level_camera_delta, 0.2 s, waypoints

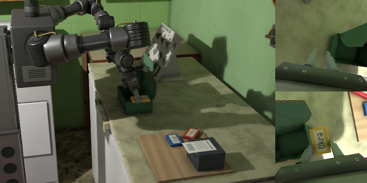R 9 757 1672, 30 95 7, 23 -1 -97, 54. L -79 747 2000, 39 92 -4, 23 -14 -96, 30. Base. Camera 870, 1 40 92, 100 -1 0

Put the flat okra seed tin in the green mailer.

R489501552500499500496 L500500500 B500500500
